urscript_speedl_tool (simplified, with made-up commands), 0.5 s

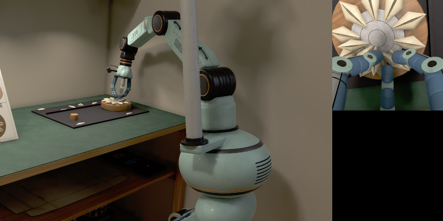R -189 454 1939, -11 98 -19, -17 17 97, 14, tips 0 -16 147, 13 8 146, -12 7 146. Base. Camera 518, 2 25 97, 100 -9 0

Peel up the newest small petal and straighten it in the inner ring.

speedl(in_tool([-0.001, 0.001, 0.001, 0.00, 0.00, 0.00]), a=5)
rq_move(255)
set_thumb([0.000, 0.009, -0.003])
set_index([-0.008, -0.007, -0.004])
set_middle([0.011, -0.007, -0.004])
set_base([0.000, 0.000, 0.000])
